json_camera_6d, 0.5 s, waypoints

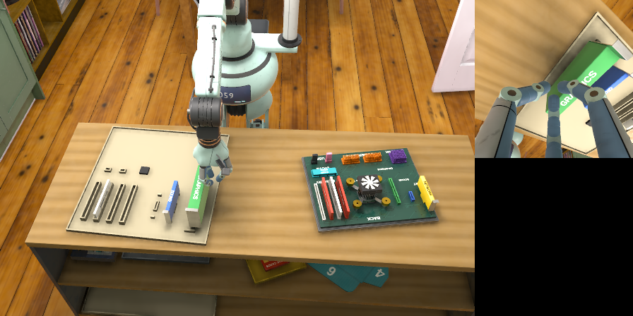R -69 56 1369, 3 67 74, -100 -1 4, 13, tips 0 -15 146, 13 7 147, -13 7 146. Base. Camera 1176, -4 -67 -74
{"arm": {"position": [-0.069, 0.056, 1.369], "rotation": [-0.036, 0.738, -0.673, -0.999, -0.008, 0.044], "gripper": 0.013, "thumb": [0.000, -0.015, 0.146], "index": [0.013, 0.007, 0.147], "middle": [-0.013, 0.007, 0.146]}, "base": [0.000, 0.000, 0.000]}

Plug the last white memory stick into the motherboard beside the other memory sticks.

{"arm": {"position": [-0.266, 0.052, 1.375], "rotation": [-0.107, 0.737, -0.667, -0.993, -0.054, 0.100], "gripper": 0.013, "thumb": [0.000, -0.015, 0.146], "index": [0.013, 0.007, 0.147], "middle": [-0.012, 0.007, 0.147]}, "base": [0.000, 0.000, 0.000]}
